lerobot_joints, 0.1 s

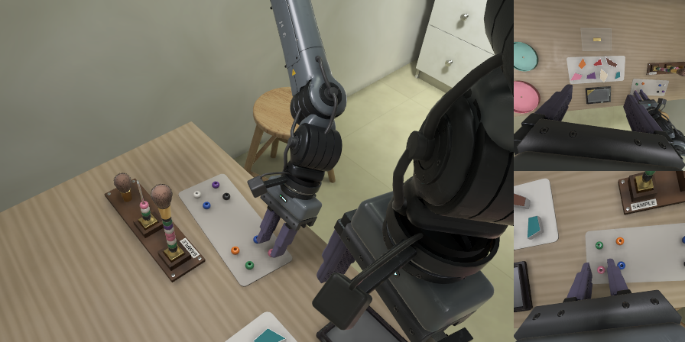R joints -8 26 -54 81 23 -47 -120, 298 -208 44, 39 -15 -91, -35 -94 0, 30. L joints 82 13 -99 75 -68 -2 -60, 536 14 375, 4 -17 -98, -53 -84 12, 94. Torso joints 728. Base. Camera 753 34 759, -60 -36 -71, -52 86 0
{"right_j1.pos": -7.5, "right_j2.pos": 26.4, "right_j3.pos": -54.4, "right_j4.pos": 81.0, "right_j5.pos": 23.4, "right_j6.pos": -47.5, "right_j7.pos": -119.6, "right_grip.pos": 32, "left_j1.pos": 82.2, "left_j2.pos": 13.5, "left_j3.pos": -99.0, "left_j4.pos": 75.3, "left_j5.pos": -68.0, "left_j6.pos": -2.1, "left_j7.pos": -60.5, "left_grip.pos": 100, "t1.pos": 727.6, "forward.pos": 0.0, "left.pos": 0.0, "turn_left.pos": 0.0}

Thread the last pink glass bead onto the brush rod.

{"right_j1.pos": -7.4, "right_j2.pos": 26.1, "right_j3.pos": -54.3, "right_j4.pos": 80.0, "right_j5.pos": 23.1, "right_j6.pos": -46.9, "right_j7.pos": -119.3, "right_grip.pos": 32, "left_j1.pos": 82.2, "left_j2.pos": 13.5, "left_j3.pos": -98.9, "left_j4.pos": 75.3, "left_j5.pos": -68.0, "left_j6.pos": -2.0, "left_j7.pos": -60.5, "left_grip.pos": 100, "t1.pos": 727.5, "forward.pos": -0.1, "left.pos": 0.1, "turn_left.pos": 0.0}
